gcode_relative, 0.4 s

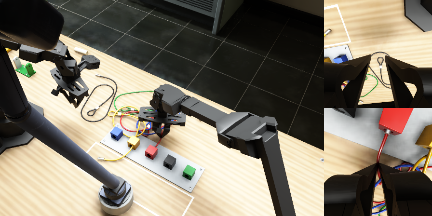R 259 -13 29, 1 -1 -100, -35 94 -1, 4. L 173 269 118, 2 -1 -100, 29 96 0, 27. Camera -313 -285 893, 59 28 -75, 47 -88 3

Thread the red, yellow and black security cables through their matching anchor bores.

T1 G91 G1 X-21.7 Y1.6 Z-0.5 A0.3 B-1.6 C-3.1 S0.0
